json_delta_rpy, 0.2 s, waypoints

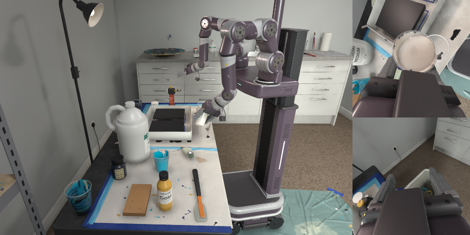R 358 -548 213, 57 -68 -46, -77 -64 0, 86. L 387 150 131, 49 -43 -76, -87 -17 -47, 61. Base. Camera 682 1255 648, -13 -90 -41, -99 15 -2

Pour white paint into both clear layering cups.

{"right": {"position": {"x": -0.1, "y": -0.1, "z": -0.1}}, "left": {"position": {"x": 7.4, "y": -4.1, "z": 1.9}, "rotation": {"roll": 5.8, "pitch": -3.8, "yaw": -8.2}, "grip": 0.63}}
